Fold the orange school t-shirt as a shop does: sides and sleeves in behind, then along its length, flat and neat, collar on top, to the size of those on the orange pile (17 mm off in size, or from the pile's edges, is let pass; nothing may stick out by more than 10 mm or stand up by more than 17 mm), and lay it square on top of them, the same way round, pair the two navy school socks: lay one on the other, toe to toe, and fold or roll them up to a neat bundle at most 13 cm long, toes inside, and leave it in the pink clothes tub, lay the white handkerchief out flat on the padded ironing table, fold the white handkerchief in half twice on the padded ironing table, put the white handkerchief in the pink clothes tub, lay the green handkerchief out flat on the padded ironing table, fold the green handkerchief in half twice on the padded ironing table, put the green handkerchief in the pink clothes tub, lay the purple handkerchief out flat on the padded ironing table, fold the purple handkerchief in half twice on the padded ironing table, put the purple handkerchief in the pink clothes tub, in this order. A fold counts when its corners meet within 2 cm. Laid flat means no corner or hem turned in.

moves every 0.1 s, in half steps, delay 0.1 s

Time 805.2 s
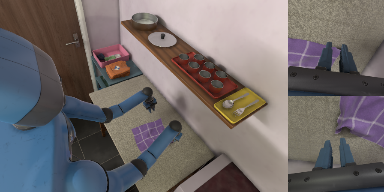C548 R568761388518597517420504560020e504713319 L531761447523597507581477554021e452715398

Re505534505 Le505534505
Re505534505 Le505534505
R500500500e505534505 Le505534505
Re505530505 L500500500e505530505
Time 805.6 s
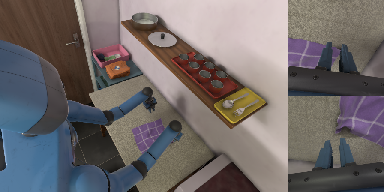C548 R568761388518597517420504560020e504719320 L530761447523597507581477554021e453720399

Re505524505 Le505524505
R500500500e503518505 L500500500e503520503
Re503514503 Le503514503
hold
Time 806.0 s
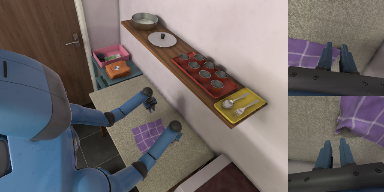C548 R568761388518597517420504560020e505725321 L531761447523597507581477554021e454726399

hold
hold
R499502498
hold
hold
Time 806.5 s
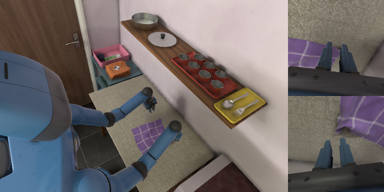C548 R567761387518597517420504560020e505726321 L531761447523597507581477554021e454727400

R504504501502486500497
R508510502506472500500
R508512502508468500500
R508512500508466500500
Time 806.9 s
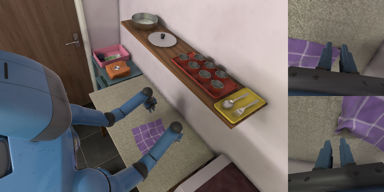C548 R568762388516597520414503551020e506726320 L531761447523597507581477554021e454727400

R508510500508466500500
R508510502506468500493
R506510501506468501500
R506510500508468502500
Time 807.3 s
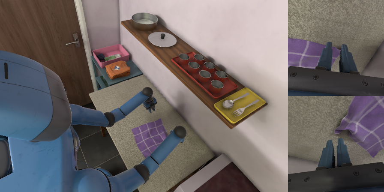C548 R570765388509595529404501527010e508726317 L531761447523597507581477554021e454727400

R508510500508468500500
R508510500508468500497
R506512500508468500500
R506512500508468500500
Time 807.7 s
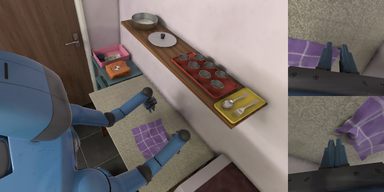C548 R572767388500593536400499502005e512725316 L531761447523597507581477554021e454727400

R506510500506468500500
R507510498506468500495
R506510500508468502500
R506508500508470500500
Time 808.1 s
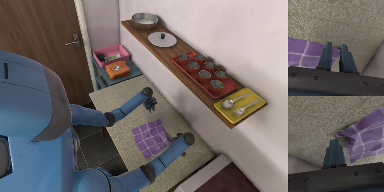C548 R573770388490591539403500477000e516722316 L531761447523597507581477554021e454727400

R502504499504482499500
R500502498500494500500
hold
hold
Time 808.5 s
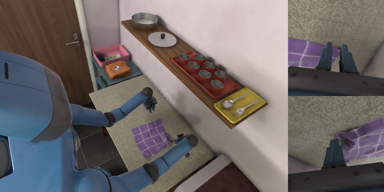C548 R574771388484590541407500463000e519719316 L531761447523597507581477554021e454727400

R489510512
R478520521
R473524524
R476524523
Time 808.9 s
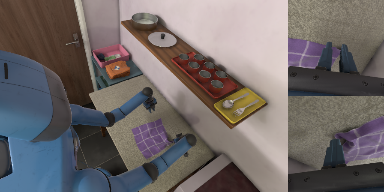C548 R572774390484590541407500463000e518719317 L531761447523597507581477554021e454727400

R486520515
R497514503
R500512500
R500514498
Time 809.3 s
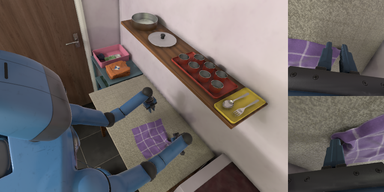C548 R569778394484590540407500463000e517719319 L531761447523597507581477554021e454727400

R500512500
R500512500
R505506497
R510502494
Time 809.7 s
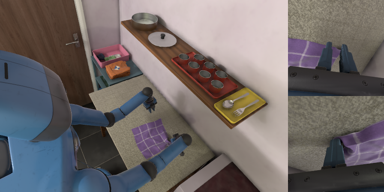C548 R569781394484590541407500463000e517719319 L531761447523597507581477554021e454727400

R512502495
R512502493
R514502493
R512502495 L500500500
